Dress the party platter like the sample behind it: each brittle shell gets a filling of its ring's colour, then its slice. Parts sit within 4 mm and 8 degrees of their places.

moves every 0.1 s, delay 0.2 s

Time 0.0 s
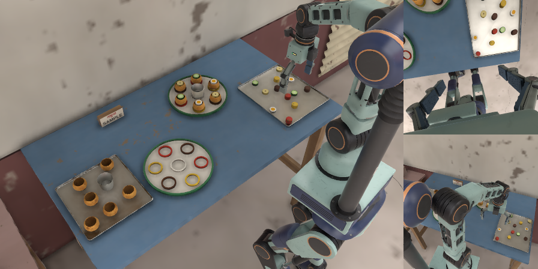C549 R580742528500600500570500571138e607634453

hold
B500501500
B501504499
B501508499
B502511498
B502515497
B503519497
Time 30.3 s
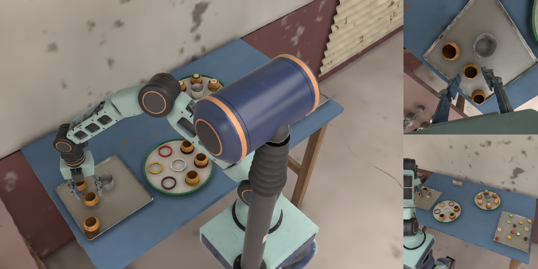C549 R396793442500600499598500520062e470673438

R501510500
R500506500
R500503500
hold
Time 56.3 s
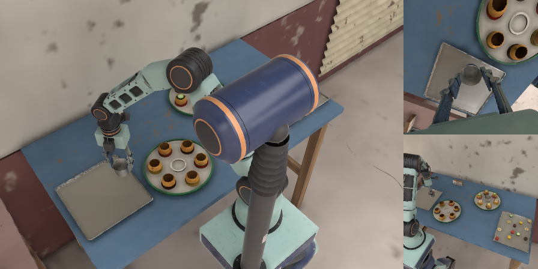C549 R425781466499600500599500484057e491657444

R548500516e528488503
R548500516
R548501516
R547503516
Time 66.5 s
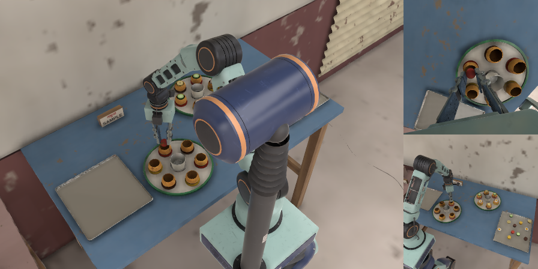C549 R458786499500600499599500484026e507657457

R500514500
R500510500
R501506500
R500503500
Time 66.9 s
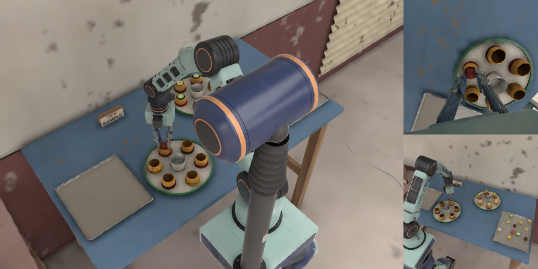C549 R457791499500600499599500485026e506659459

R500501500
R500501500500500501503
hold
R500500500500500500500
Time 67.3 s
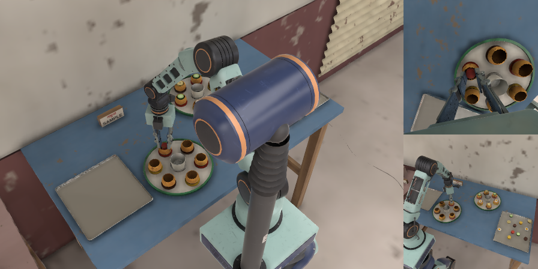C549 R458792499500600499599500484026e505660459

R501493501
R505486502
R518485508
R532489515500500500511e523492501
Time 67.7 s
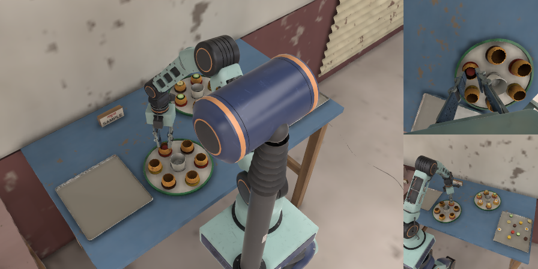C549 R458790499500600500599500485029e506659459

R543494520e527495505
R549497522
R549499522
R549500522
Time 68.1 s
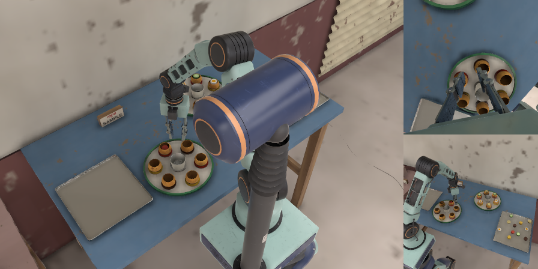C549 R473786506499600500599500484040e515656459

R550501523
R549500523
R549500523
R549500522
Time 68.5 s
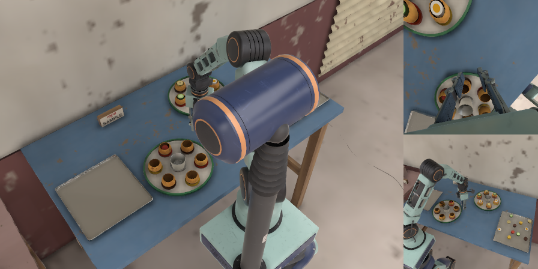C549 R495786516499600499599501484040e526655461

R549500523e526506508
R550500523
R550500523
R549500522
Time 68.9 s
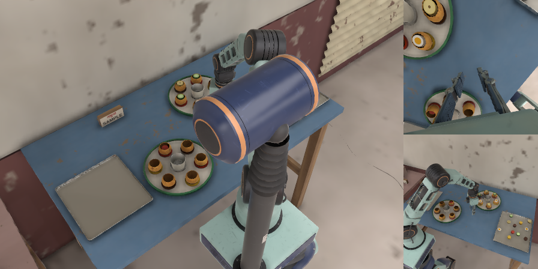C549 R516786527499600499599501484040e537657464

R549500523
R550501523
R549500522
R549500522
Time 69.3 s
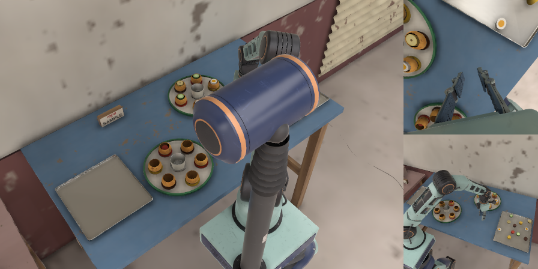C549 R538786537499600499599501485040e547661468

R549500523e524519509
R550500523e524521509
R550500523e522523510
R548500522e520525511
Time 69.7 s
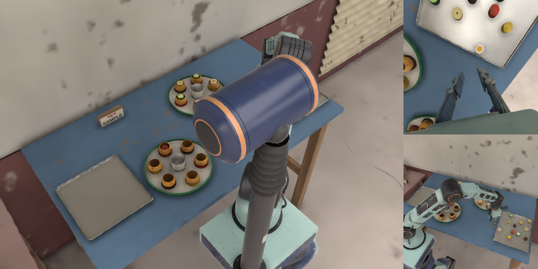C549 R559786547499600499599501485040e557668472

R549501523e520529512
R548503522
R543508520
R535513516
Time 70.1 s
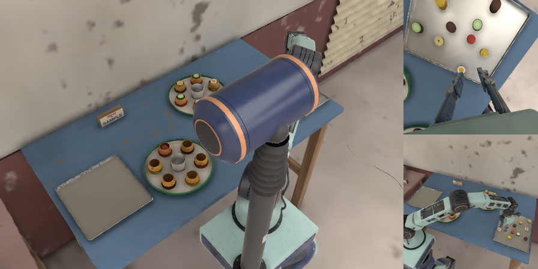C549 R581786557499600499599501485040e567680477

R521516510
R509515505
R502508502
R500502501
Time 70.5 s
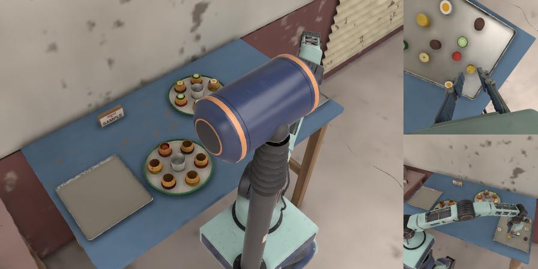C549 R594792563499600499599501484040e572695482

hold
hold
R500506501
R499512501
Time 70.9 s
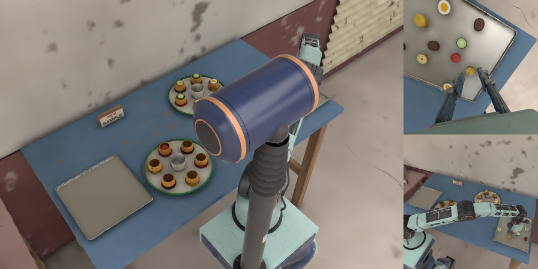C549 R594793563500600500599500484040e572697483

R499513500
R499510500
R500506500
R500504500
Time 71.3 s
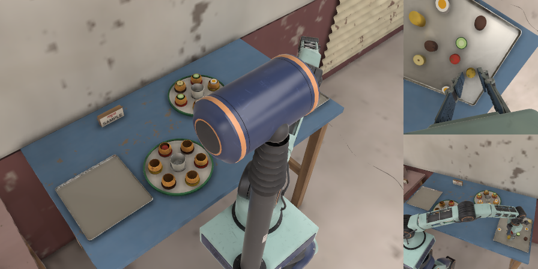C549 R594798563500600500599500484040e572699483

hold
hold
hold
R500500501500500500486
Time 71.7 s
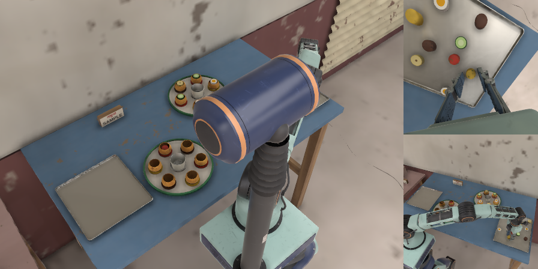C549 R594799563500600500599500484040e572700483

hold
R500500500
hold
hold
hold
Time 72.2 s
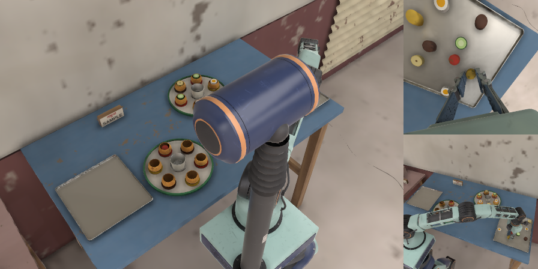C549 R594799564500600500599500484027e572700484

R500495500
R500488500
R496478497
R489469493
R478468488
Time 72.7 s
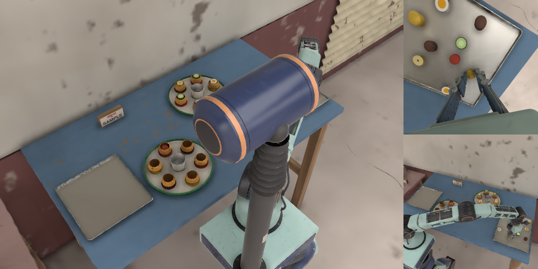C549 R594797564500600500599500484026e572699483

R466476481
R458487476
R454494474e484464483
R454499473e484470484
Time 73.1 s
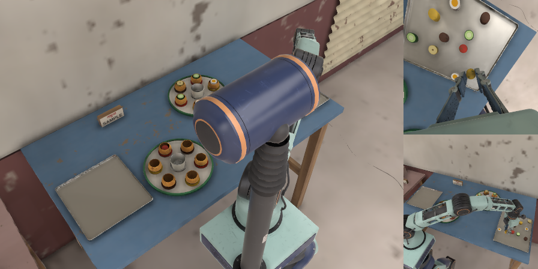C549 R585785558500600500599500484026e568682478

R453500473e482474486
R454500473e481477487
R454500473e480479488
R454500473e480482488
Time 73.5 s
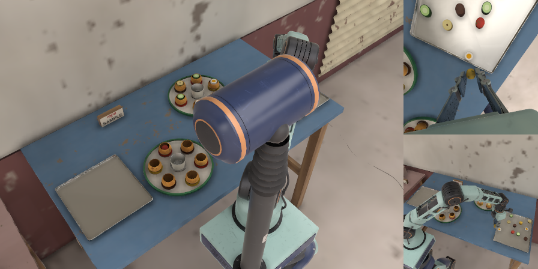C549 R564783546500600500599500484026e560668470

R454500474e480484489
R454500474e480485489
R454500474e480487489
R453500473e479488489
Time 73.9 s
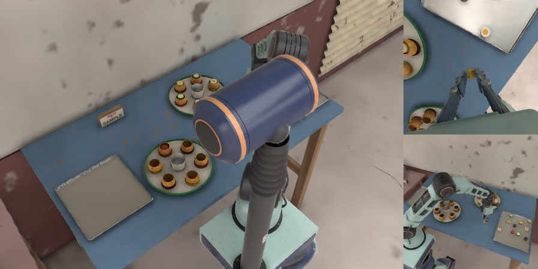C549 R544783534500600500599500484026e551659465

R454500474e479489490
R453500474e479491490
R454500474e480492491
R454500473e480493491
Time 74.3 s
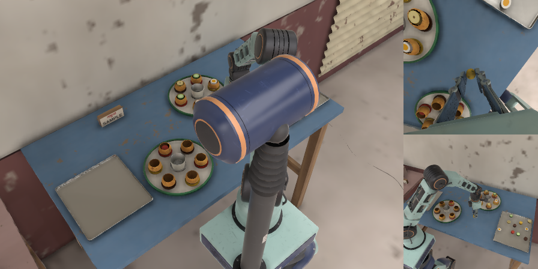C549 R524783522500600500599500484026e541653460

R454500473e479494491
R454500473e479496492
R454500474e480497493
R454500474e479498493
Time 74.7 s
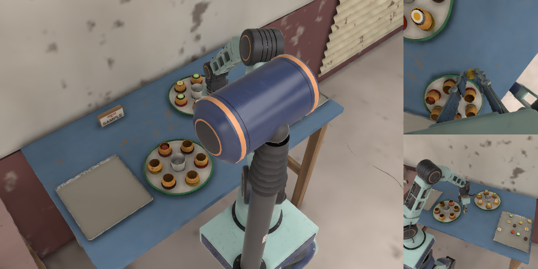C549 R504783510500600500599500484026e532650455

R453500473e478499493
R454500474e479500494
R453500474e478501494
R454500474e478502495
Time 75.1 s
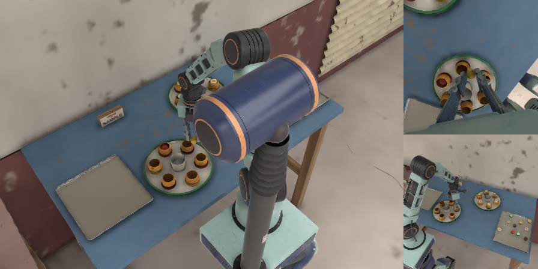C549 R484783498500600500599500484026e522649452

R453500473e477504495
R456501475e478505496
R460503477e479506497
R471506483
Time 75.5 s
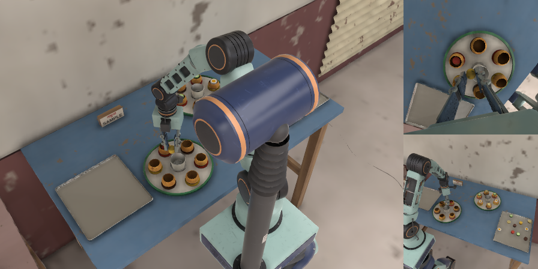C549 R463783486500600500599500484026e512650449

R483508490
R493508496
R498504499
hold
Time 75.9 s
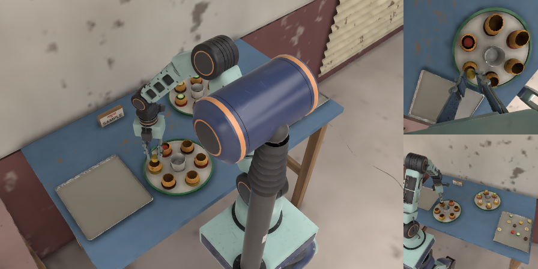C549 R450786479500600500599500485026e504653449

hold
hold
R500506501
R500512501
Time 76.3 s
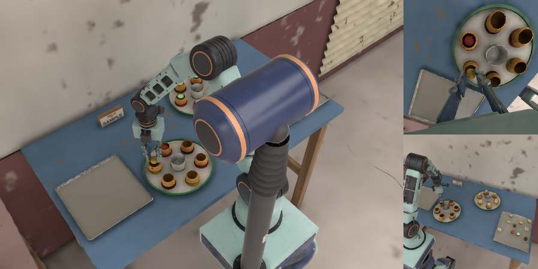C549 R450787478500600499599500484026e504653449

R500513500
R500510500
R500506500
R500503500
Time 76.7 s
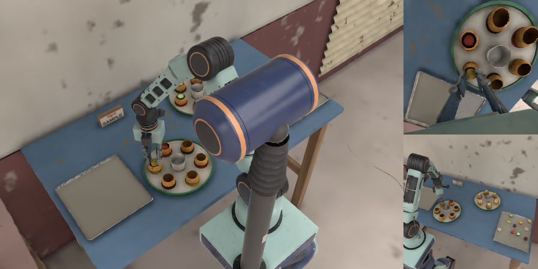C549 R450791478500600499599500484026e502655451

R501501500
R501501500500500500503
hold
R500500500
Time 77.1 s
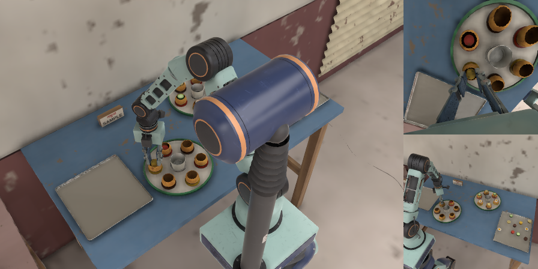C549 R450792478500600500599500484026e501656451

R501495500
R500488500
R500480500
R500476500
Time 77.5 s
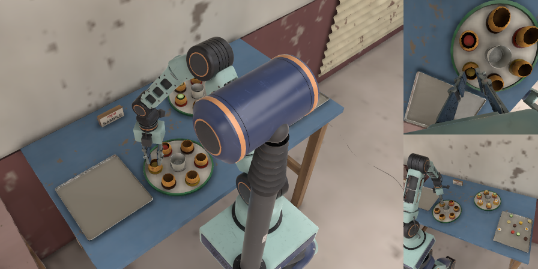C549 R450791479500600499599500484029e502655451

R500479500
R500484500
R499492500
R500498500
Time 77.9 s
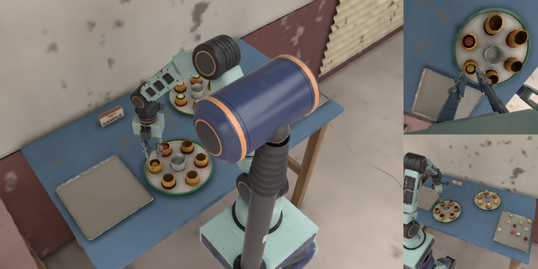C549 R450782478500600500599500484029e505651447

hold
hold
B500499500
B500497500
B500493500
